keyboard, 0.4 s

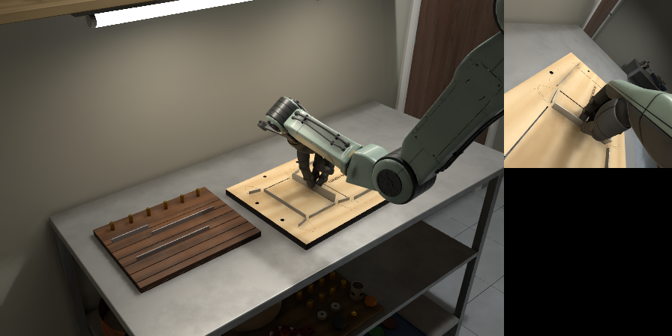R 167 751 1216, 3 100 -7, 79 2 62, 0, tips 19 47 148, 30 63 150, 8 64 149, -13 52 67. Camera 798, 0 50 86, 100 1 0

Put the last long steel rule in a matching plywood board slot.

> f5 s1 i4 j2
